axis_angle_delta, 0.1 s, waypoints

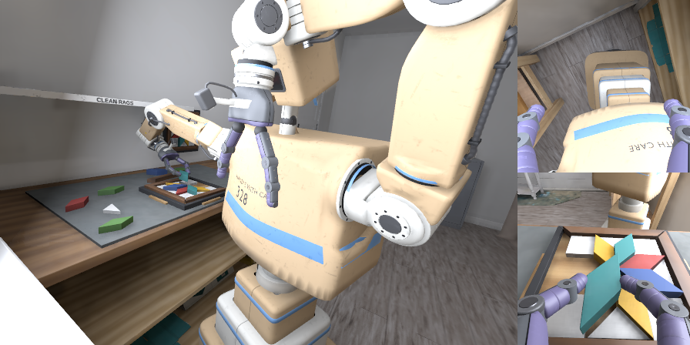R 72 -569 862, -30 81 -50, 94 35 0, 33, tips 0 -26 146, 0 24 147. L 227 97 1032, 0 0 -100, -1 -100 0, 126, tips 0 75 146, 0 -74 147. Base. Camera 449 401 1145, -62 -75 -24, -78 61 11

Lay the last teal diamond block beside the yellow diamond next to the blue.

right position: -0.1 0.2 -1.3; rotation: -0.02 -0.01 1.00 0.6; gripper: 1.9; thumb: 0.0 0.7 -0.2; index: 0.0 -1.0 -0.2
left position: -0.1 0.0 0.0; rotation: 0.02 -0.28 0.96 0.5
base: 0.0 0.0 -0.1
